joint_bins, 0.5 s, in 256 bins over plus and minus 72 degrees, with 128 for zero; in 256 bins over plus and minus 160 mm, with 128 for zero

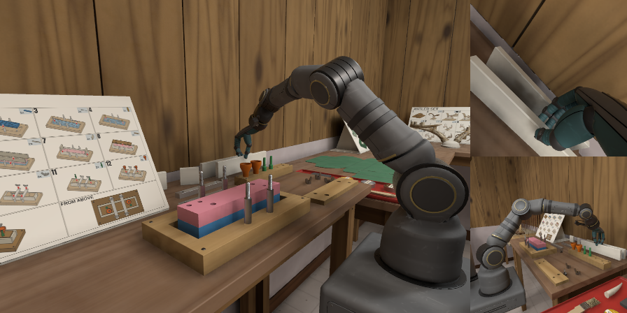R joints -17 37 -50 77 53 50 -44, 609 -118 67, 0 0 -100, 100 0 0, 7, tips 13 30 104, 21 50 105, 5 50 105. Torso joints 416. Base. Camera -6 598 238, 66 -73 -18, -74 -67 -1

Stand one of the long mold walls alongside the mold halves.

121 120 123 129 120 133 135 0 128 128 128 128 128 128 128 128 128 128 128 128 128
